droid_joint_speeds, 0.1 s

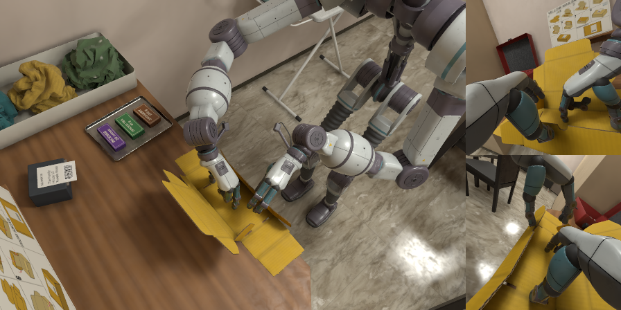R joints 68 33 -58 87 82 -66 -50, 700 -49 802, 1 0 -100, 5 100 0, 68, tips 22 -3 153, 23 118 155, 8 54 93. L joints 25 12 -33 121 -34 -73 70, 650 51 866, 51 -11 -85, -78 -48 -40, 77, tips 19 -11 154, 30 -108 154, 6 -108 154. Torso joints 495. Base. Camera 1148 366 1895, -43 -38 -82, -76 64 10

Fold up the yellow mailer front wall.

[0.01, 0.01, 0.01, 0.02, 0.00, 0.00, 0.01, 0.55, 0.000, 0.000, 0.000, 0.000, 0.000, 0.000, 0.000, 0.000, 0.000, -0.35, 0.16, -0.06, 0.26, -0.43, 0.14, 0.26, 0.34, 0.000, 0.000, 0.000, 0.000, 0.000, 0.000, 0.000, 0.000, 0.000, -0.005, 0.000, 0.000, 0.00]
